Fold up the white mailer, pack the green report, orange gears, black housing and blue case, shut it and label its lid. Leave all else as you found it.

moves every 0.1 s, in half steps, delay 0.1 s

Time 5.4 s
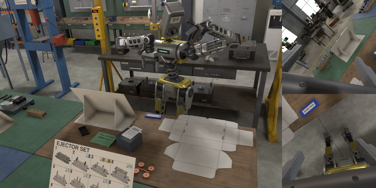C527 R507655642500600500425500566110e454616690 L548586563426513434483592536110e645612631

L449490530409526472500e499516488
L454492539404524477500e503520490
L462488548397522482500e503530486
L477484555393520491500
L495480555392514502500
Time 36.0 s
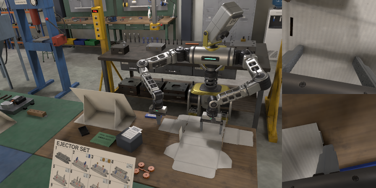C527 R514733583500600500408500538000e493651646 L594733553500600500408500538105e660649550

R513510491
R513502491e503496490
R513498493e501494494
R515482492498498495500e498490499
R518466491496498489500
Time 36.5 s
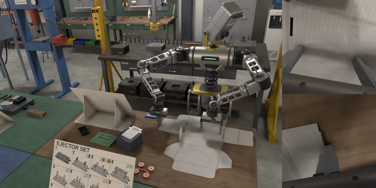C527 R515732582500600500408500539000e493650645 L594733553500600500408500538105e660649550

R524460487491500478500
R530460486487500469500
R538464483485498463500
R544472479484498461500
R555482476486498466500
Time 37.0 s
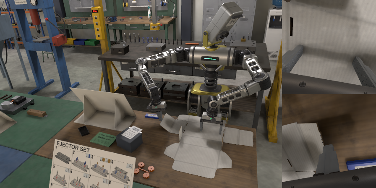C527 R520722580525596489411527537000e491649652 L594733553500600500408500538105e660649550

R560490474489498472500
R555494474490500475500
R547504477491500478500
R527522487
R504540496
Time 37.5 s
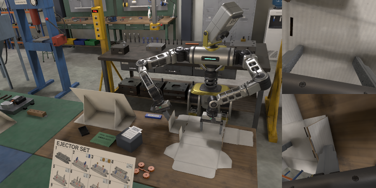C527 R532721575543589482418546534000e492652651 L594733553500600500408500538105e660649550

R496546500
R496542500501500498510
R501514498498502499507
R509482496497502501500
R513466491497502501505
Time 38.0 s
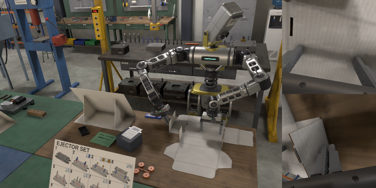C527 R532728575543588481419547534004e492655651 L594733553500600500408500538105e660649550

R516464490497502501506
R521468490497502501500e497482496
R521470488497500501500
R515482492497500501500
hold
